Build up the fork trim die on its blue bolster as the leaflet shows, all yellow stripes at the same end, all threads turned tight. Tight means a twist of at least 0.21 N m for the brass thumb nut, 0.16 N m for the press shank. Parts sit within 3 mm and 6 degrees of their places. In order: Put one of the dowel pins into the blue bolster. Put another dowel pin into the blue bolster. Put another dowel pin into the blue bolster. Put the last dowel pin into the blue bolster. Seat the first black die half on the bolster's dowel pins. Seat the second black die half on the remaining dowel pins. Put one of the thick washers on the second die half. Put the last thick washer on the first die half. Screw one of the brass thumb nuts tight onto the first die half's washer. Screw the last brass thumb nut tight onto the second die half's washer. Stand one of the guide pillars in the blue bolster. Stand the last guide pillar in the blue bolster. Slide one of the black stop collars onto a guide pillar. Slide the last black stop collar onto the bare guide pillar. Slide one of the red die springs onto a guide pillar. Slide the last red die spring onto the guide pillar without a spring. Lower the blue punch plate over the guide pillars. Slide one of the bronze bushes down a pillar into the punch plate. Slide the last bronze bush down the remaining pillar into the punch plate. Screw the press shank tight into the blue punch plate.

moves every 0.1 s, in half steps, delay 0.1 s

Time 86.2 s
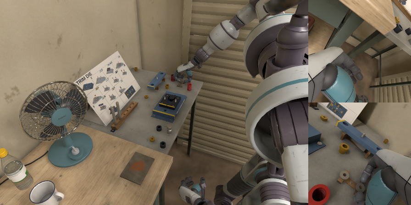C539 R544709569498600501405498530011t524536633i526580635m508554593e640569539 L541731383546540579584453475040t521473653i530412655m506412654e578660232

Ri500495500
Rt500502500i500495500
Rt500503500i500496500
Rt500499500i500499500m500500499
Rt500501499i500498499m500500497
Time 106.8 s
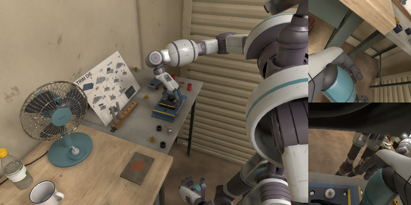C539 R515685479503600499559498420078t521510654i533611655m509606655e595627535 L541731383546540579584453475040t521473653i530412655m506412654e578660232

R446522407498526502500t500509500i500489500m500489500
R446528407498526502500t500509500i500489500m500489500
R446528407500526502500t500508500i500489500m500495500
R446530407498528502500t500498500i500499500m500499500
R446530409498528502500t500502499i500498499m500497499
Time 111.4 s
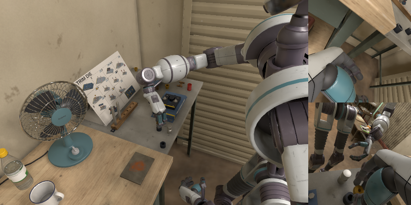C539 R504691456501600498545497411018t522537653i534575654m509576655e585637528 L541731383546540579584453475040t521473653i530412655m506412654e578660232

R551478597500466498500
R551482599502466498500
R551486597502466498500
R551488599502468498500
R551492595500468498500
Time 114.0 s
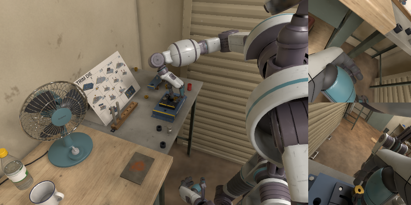C539 R526690497503600499582497442018t522537653i534575654m509576654e604621537 L541731383546540579584453475040t521473653i530412655m506412654e578660232

R500504500
hold
hold
R502504500502500502500t501507498i499497499m500496498
R502504498504500504500t500501500i500501500m500500501
R504502496t500499500m500501500
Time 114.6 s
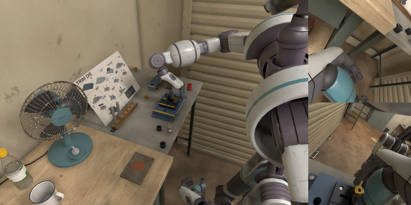C539 R526691497502600499582498442018t521536653i534575654m509576654e604621538 L541731383546540579584453475040t521473653i530412655m506412654e578660232

R504502496i500501500m500501500
R506504497i500501500m500501500e505490505
R509502495t500501500i500502500m500502500e505490505
R511502491t500497499i500505500m500506500
R513502489t501494499i500510500m500510500
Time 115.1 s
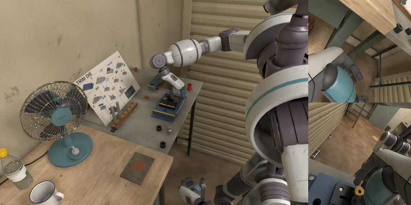C539 R527691496501600500582499442026t521531654i534577654m509578654e605619538 L541731383546540579584453475040t521473653i530412655m506412654e578660232

R515502490t501495499i500510500m500509500
R515502492
R514502500t500502500
R517502506t500505500
R520502504t501508500
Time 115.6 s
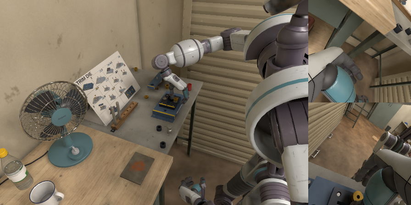C539 R530691495501600500582500442049t520519653i534588654m509588654e608618539 L541731383546540579584453475040t521473653i530412655m506412654e578660232

R522502501t502510499
R521502494t502513499
R519502488t501515499
R516500482t499516499
R511500477t496515498
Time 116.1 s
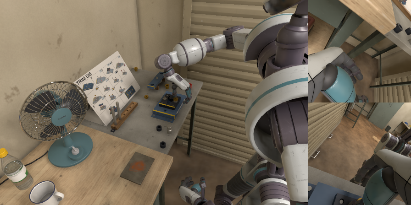C539 R535691496501600501581500442046t527522654i534588654m509588654e612616539 L541731384546540579584453475040t521473653i530412655m506412654e578660232

R503500474t493512498
R495500475t491507498
R486500480t490501500
R482502486t491495501
R479502491t493491502
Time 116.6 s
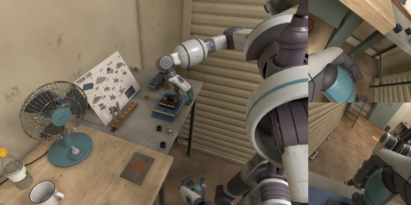C539 R535691490501600500581499442027t522540651i534588654m509588654e610618539 L541731383546540579584453475040t521473653i530412655m506412654e578660232

R480502498t495487502
R479502506t498485502
R481502512t501483502
R484502518t504482503
R489502523t506484502
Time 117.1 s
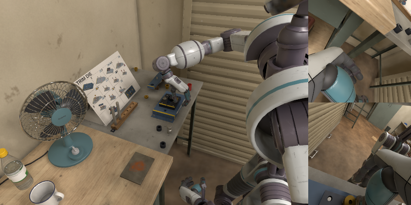C539 R530691490501600500582499443036t513531652i534588654m509588654e606620538 L541731383546540579584453475040t521473653i530412655m506412654e578660232

R497502526t509488502
R505502523t510495501
R512500518t508500500
R515500512t505504500
R517500506t502506500
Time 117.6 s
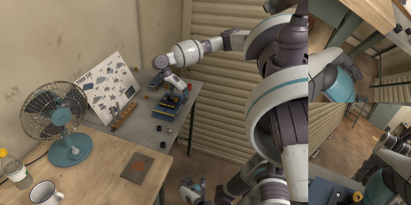C539 R531691495501600500582499442051t523516654i534588654m509588654e608618539 L541731384546540579584453475040t521473653i530412655m506412654e578660232

R518502500t501508500
R517500496t499509500
R517500490t498511499
R514500484t497511499
R509500479t495512498
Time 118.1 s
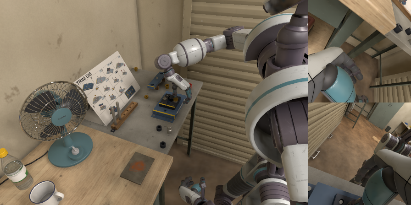C539 R535692495501600501581499442048t527520654i534588654m509588654e612616539 L541731384546540579584453475040t521473653i530412655m506412654e578660232

R501500476t493512498
R495500473t490509498
R487500476t488505499
R482500482t487498500
R477502491t489492501
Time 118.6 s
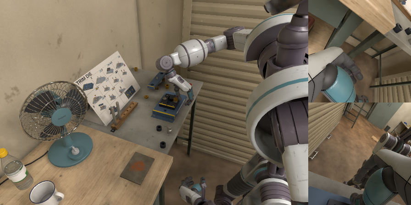C539 R535691491501600500581499442029t524539651i534588654m509588654e610618539 L541731383546540579584453475040t521473653i530412655m506412654e578660232

R476502499t492489502
R479502506t496486502
R481504512t500484502
R486504516t503484502
R490502521t506487502
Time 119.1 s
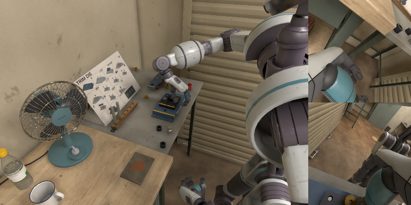C539 R530691490501600500582499443038t512530652i534588654m509588654e606621538 L541731383546540579584453475040t521473653i530412655m506412654e578660232

R497500522t509491502
R504500521t511496501
R510500517t510500501
R515500514t508504500
R517500508t505507500
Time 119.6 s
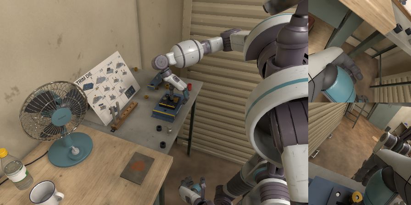C539 R530692495501600500582499443051t522516654i534588654m509588654e608619539 L541731383546540579584453475040t521473653i530412655m506412654e578660232

R518500502t503509500
R519500496t500510500
R517500490t499511499
R514500484t497511499
R509500479t495511498
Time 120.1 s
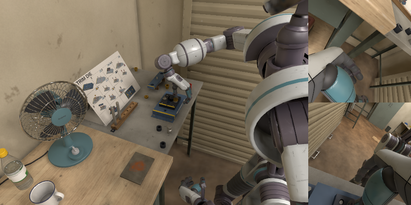C539 R535692495501600501582499442046t528522654i534588654m509588654e612617539 L541731384546540579584453475040t521473653i530412655m506412654e578660232

R501500476t493509498
R493500477t491506499
R486498478t488503499
R482498482t487498500
R477500489t489492501
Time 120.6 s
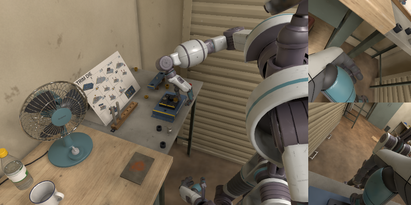C539 R535691490501600500581499442029t522538651i534588654m509588654e610619539 L541731383546540579584453475040t521473653i530412655m506412654e578660232

R476502499t492489501
R477502507t496486502e484500500
R481504512t500485502e486498500
R484502516t503484502e492500499
R491504521t506487502
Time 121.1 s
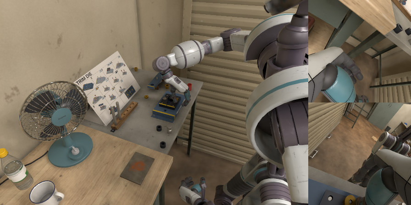C539 R530692490501600500582499443038t512530652i534588654m509588654e606620538 L541731383546540579584453475040t521473653i530412655m506412654e578660232

R497500524t509491502
R504502521t510496501
R510500517t510501501
R515500514t508505500
Rt505507500
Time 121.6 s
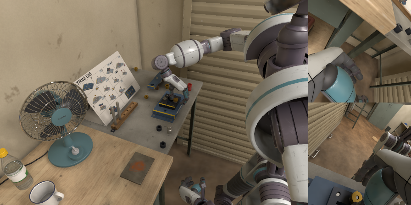C539 R530692495501600500582499443051t522516654i534588654m509588654e608618539 L541731383546540579584453475040t521473653i530412655m506412654e578660232

R504500502t502509499
Rt500509499
Rt499510499
Rt498510499
Rt497504499i500499500m500499500
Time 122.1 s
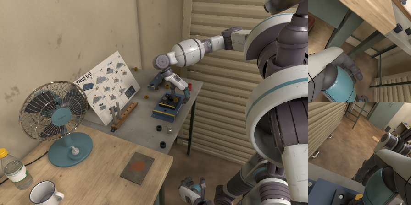C539 R531692496501600500582499442047t525521654i534588654m509588654e609618539 L541731383546540579584453475040t521473653i530412655m506412654e578660232

R510500497t497505499i499500500
R517500494t497509499i499498500m500497499
R519498490t499516498i499496500m500495499
R518498486t499519497i500495499m500495498
R512500481i500495499m500496499
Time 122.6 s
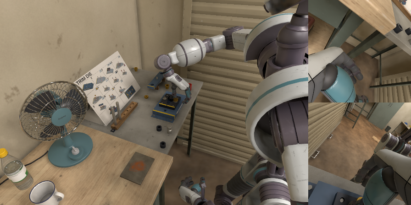C539 R535692496501600501581499442036t527527653i533584654m509583653e611616539 L541731384546540579584453475040t521473653i530412655m506412654e578660232

R507500477t495514497i500495499m500497499
R499500476t495507499i500497500m500498500
R494500479t494491503i500505501m500506502
R490500485t497488503m500506502
R485500490t497486503
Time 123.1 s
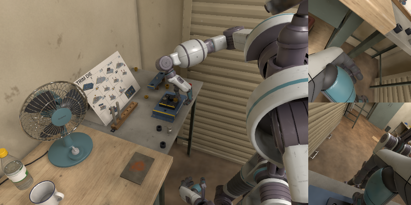C539 R535692491501600500582499442024t523539652i533583654m509584654e610618539 L541731383546540579584453475040t521473653i530412655m506412654e578660232

R478502495t496485502
R476502501t496483502
R475502507500500502500t496481502
R476502515t498478503
R483504522t502478503
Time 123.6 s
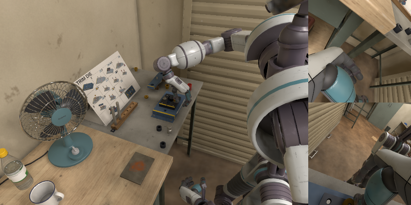C539 R531691489501600500582499443031t516534652i533586654m509586654e607620538 L541731383546540579584453475040t521473653i530412655m506412654e578660232

R491504527t506484502
R499502524t508493501
R506498521t506501500
R510500515t504506500
R513500512t501512499
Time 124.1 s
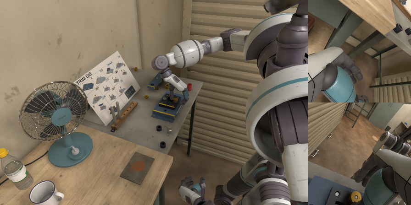C539 R530692495500600500582500442050t522516654i533586654m509586654e608619538 L541731384546540579584453475040t521473653i530412655m506412654e578660232

R515500506t500513499
R518500500t499515498
R521500492t499516498
R520500486t499518497
R516500480t497519497
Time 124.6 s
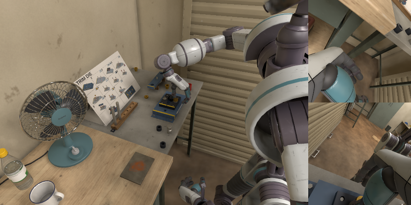C539 R534692496500600500581500442044t525521654i533586654m509586654e612616539 L541731384546540579584453475040t521473653i530412655m506412654e578660232

R509498475t494515497
R499498474t493508498
R493500477t492503499
R488502484t495498501
R485502490t497495501
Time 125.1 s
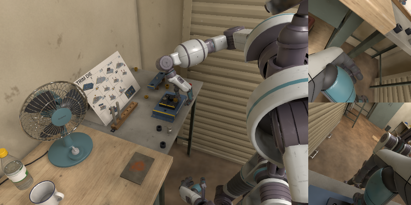C539 R535692491500600500582500442026t520540651i533586654m509586654e611618539 L541731383546540579584453475040t521473653i530412655m506412654e578660232

R485500494t500492502
R482500500t501489502
R481500506t501487503
R481502512t502485503
R484502520t503483503
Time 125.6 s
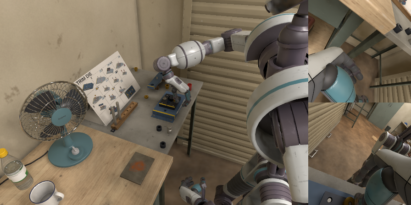C539 R531692489501600500582499443026t518540651i533586654m509586654e607620538 L541731383546540579584453475040t521473653i530412655m506412654e578660232

R489504525t505481503
R499504528t508482503
R507504529t511486502
R513504526t514493502
R516502520t511502500
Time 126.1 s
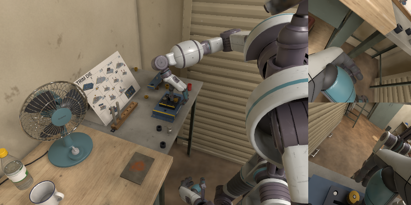C539 R529692494500600500582500443048t520517654i533586654m509586654e608619538 L541731383546540579584453475040t521473653i530412655m506412654e578660232

R519498510t506505500
R522498505t498509499
R523500497t494509499
R521502490t495508499
R518500482t495507499
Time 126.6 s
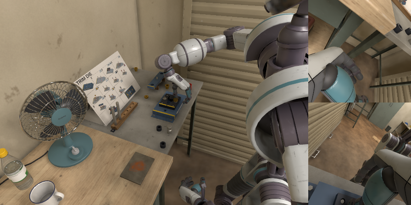C539 R535692496500600500582500442042t526524654i533586654m509586654e613616539 L541731383546540579584453475040t521473653i530412655m506412654e578660232

R513500475t494508499
R501498470t493507499
R492500469t492504499
R483500474e476512497
R478502481t497498500
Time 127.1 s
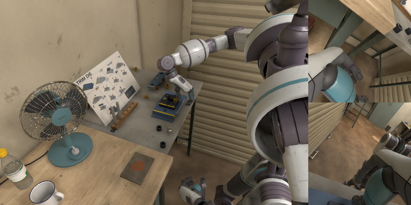C539 R536692490500600500582500442032t519534652i533586654m509586654e611618539 L541731383546540579584453475040t521473653i530412655m506412654e578660232

R473500491t501497500
R472500497t503496501
R473500507t504495501
R476502515t504494501
R479500524t504494501
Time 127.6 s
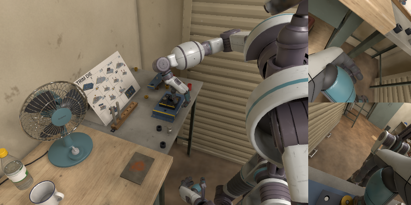C539 R530692489501600500582499443032t519534652i533586654m509586654e605621538 L541731383546540579584453475040t521473653i530412655m506412654e578660232

R484502530t504490502
R494502538t505487502
R504504539t507488502
R503502527t506496501
R497500512t501501500
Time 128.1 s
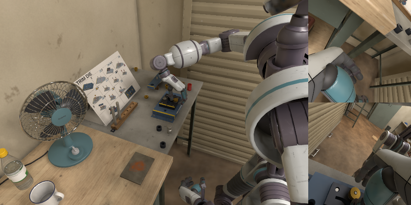C539 R527692496501600500582499442042t523524654i533586654m509586654e606620538 L541731384546540579584453475040t521473653i530412655m506412654e578660232

R491500505t498505499
R489502505t497506499
hold
hold
hold
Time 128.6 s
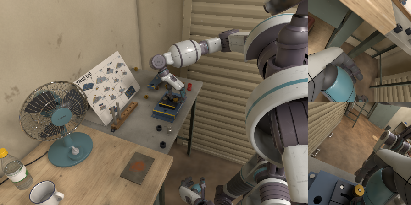C539 R526693497501600500582499442037t521529653i533586654m509586654e605621538 L541731383546540579584453475040t521473653i530412655m506412654e578660232

hold
R500500500500502500500t500501500i500499500m500498500
R498500500500506500500t500504500i500496500m500496500
R500500500500508500500m500495500
R500500500500508500500t500504500i500496500m500495500
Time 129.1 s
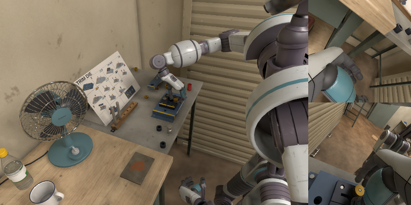C539 R526692497501600500580500440032t521531653i533584654m509584654e605621538 L541731383546540579584453475040t521473653i530412655m506412654e578660232

R500500500500508500500t500504500i500496500m500495500
R500500500500508500500m500495500
R500500500500514500500t500504500i500496500m500495500
R500500500500522500500t500499500i500496500m500499500
R502500502500532500500m500501500
